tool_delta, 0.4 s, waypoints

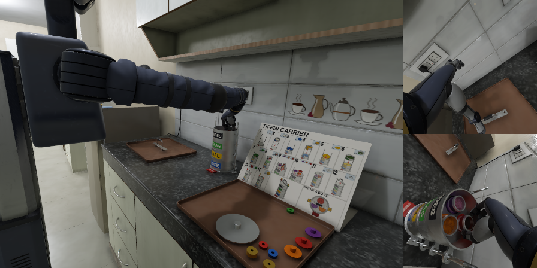R 160 226 1032, 29 94 19, -54 0 84, 23, tips 15 21 124, 15 72 126, 7 45 63, -10 42 56, -22 42 51. L -197 109 1243, 14 98 10, -79 17 -59, 96, tips 15 37 106, 21 -130 107, 4 -131 108, -13 -131 105, -30 -124 84. Base. Camera 426, 1 23 97, 100 -4 0

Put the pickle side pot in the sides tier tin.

R501500503500500500498t501500500i501500500m500500500r500500500l501499501 L500500500t499500499i500500500m500500500r500500500l500500500 B500500500
